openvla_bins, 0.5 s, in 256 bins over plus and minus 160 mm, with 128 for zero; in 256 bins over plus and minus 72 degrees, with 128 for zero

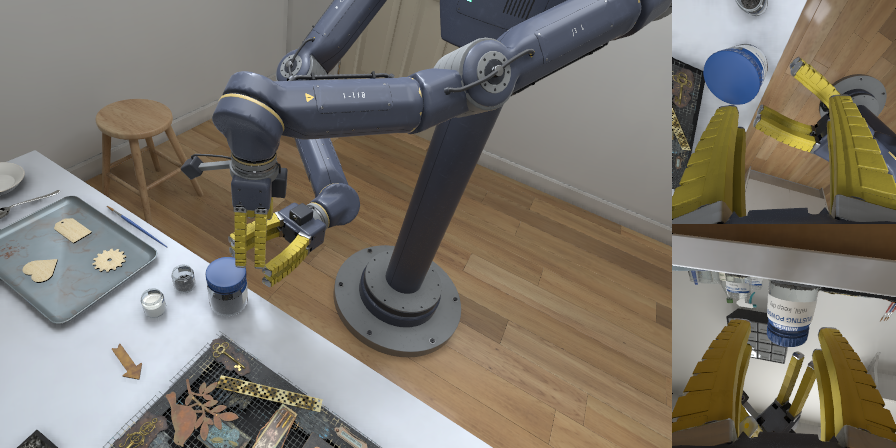R -154 66 711, -66 46 -60, 74 53 -41, 72. L -138 24 685, -13 71 69, -1 -70 72, 92. Camera 619, 13 -71 -69

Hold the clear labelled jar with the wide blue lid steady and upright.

121 149 130 128 128 128 185 128 128 128 128 128 128 213
